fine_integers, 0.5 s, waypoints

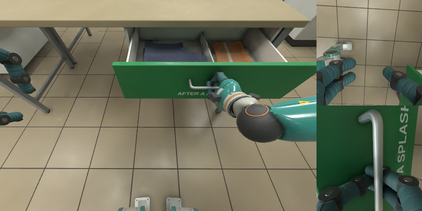R 483 -192 93, 88 0 -47, -47 -1 -88, 0, tips 0 0 142, 12 2 144, -12 3 144. L 301 248 245, 1 -1 -100, 100 0 1, 40, tips 0 29 145, 12 -28 147, -12 -28 147. Base. Head 0 57. Camera 177 0 420, 54 0 -84, 0 -100 0
48342,-19249,9271,-15681,15551,-9447,0,0,-37,14184,1152,223,14393,-1151,268,14418,30069,24835,24474,22149,22143,-3,4019,0,2918,14541,1151,-2797,14667,-1152,-2826,14694,0,0,0,10,10002

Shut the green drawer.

55381,-19452,9432,-15647,15517,-9503,7,0,1489,13249,1151,-1065,13739,-1152,-1025,13746,30125,24830,24446,22155,22149,-17,4033,0,2910,14537,1152,-2808,14661,-1152,-2837,14687,-10,-3,-3,10,10000
